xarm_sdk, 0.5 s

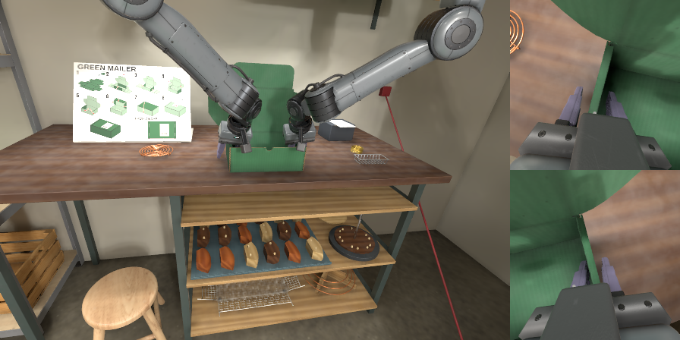R 295 -34 33, 48 -19 -86, -9 -98 17, 25. L 293 206 28, 47 20 -86, 10 -98 -18, 44. Base. Camera -468 256 336, 89 -17 -43, -16 -98 6
right.set_servo_cartesian([294.8, -34.2, 33.2, 169.0, -29.2, 0.2])
right.set_gripper_position(229)
left.set_servo_cartesian([292.8, 205.8, 28.4, -168.4, -28.4, 0.2])
left.set_gripper_position(398)
base.move(0.0, 0.0, 0.0)

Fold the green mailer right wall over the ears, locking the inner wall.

right.set_servo_cartesian([291.4, -34.3, 12.9, 167.9, -29.9, 0.0])
right.set_gripper_position(398)
left.set_servo_cartesian([291.3, 205.2, 21.1, -168.1, -29.6, 0.2])
base.move(0.1, 0.0, 0.0)
